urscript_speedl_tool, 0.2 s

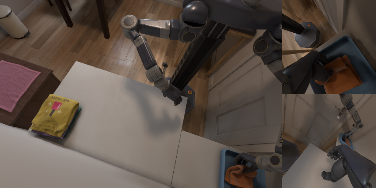R 234 712 305, 10 99 -4, 92 -11 -37, 56, tips 15 12 124, 21 82 125, 4 82 125, -13 83 122, -28 85 109. L 632 792 -85, -14 79 -60, -19 -62 -76, 6, tips 15 -38 124, 22 -59 126, 4 -59 125, -13 -54 122, -28 -55 109. Base. Camera 1615, 7 91 41, 100 -7 0

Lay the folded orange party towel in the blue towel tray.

speedl(in_tool([0.000, 0.000, 0.000, 0.00, 0.00, 0.00]), a=5) # right
rq_move(107) # right
set_thumb([0.000, 0.000, 0.000]) # right
set_index([0.000, 0.000, 0.000]) # right
set_middle([0.000, 0.000, 0.000]) # right
set_ring([0.000, 0.000, 0.000]) # right
set_little([0.000, 0.000, 0.000]) # right
speedl(in_tool([0.004, 0.008, 0.003, 0.00, 0.00, 0.00]), a=5) # left
rq_move(255) # left
set_thumb([-0.005, 0.048, 0.019]) # left
set_index([-0.001, -0.026, 0.010]) # left
set_middle([0.003, -0.011, 0.004]) # left
set_ring([-0.001, -0.015, 0.001]) # left
set_little([0.000, -0.015, 0.000]) # left
set_base([0.000, 0.000, 0.00])
